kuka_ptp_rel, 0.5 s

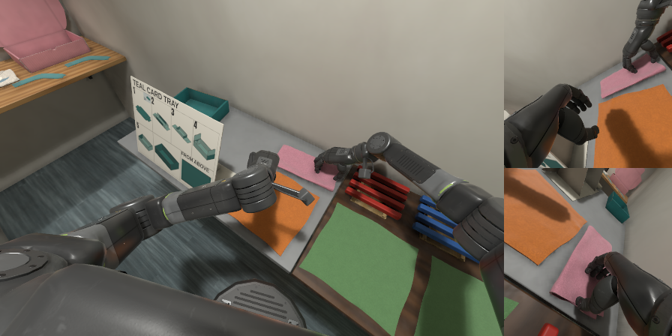R joints 64 27 -81 52 108 -50 -64, 572 -145 820, 2 1 -100, 30 95 1, 52, tips 15 13 124, 21 80 125, 4 80 125, -13 81 122, -27 82 109. L joints 34 22 -59 127 -5 -102 57, 411 60 954, 24 8 -97, -97 3 -24, 40, tips 15 -19 124, 21 -74 125, 4 -74 125, -13 -75 122, -28 -77 109. Torso joints 357. Base. Head 14 52. Camera 68 18 1442, 59 15 -79, 24 -97 0

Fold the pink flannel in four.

R: PTP_REL {A1 0.18, A2 -0.97, A3 0.01, A4 -0.74, A5 -0.26, A6 0.01, A7 0.32}
R: GRIP(0.0)
R: SET_thumb({thumb_x 2.7, thumb_y 35.4, thumb_z -8.7})
R: SET_index({index_x 0.0, index_y -20.6, index_z -4.1})
R: SET_middle({middle_x 0.1, middle_y -13.4, middle_z -2.0})
R: SET_ring({ring_x 0.0, ring_y -11.2, ring_z 0.1})
R: SET_little({little_x 0.1, little_y -10.1, little_z 0.0})
L: PTP_REL {A1 -0.01, A2 0.00, A3 -0.01, A4 0.05, A5 -0.03, A6 -0.04, A7 0.00}
L: GRIP(40.4)
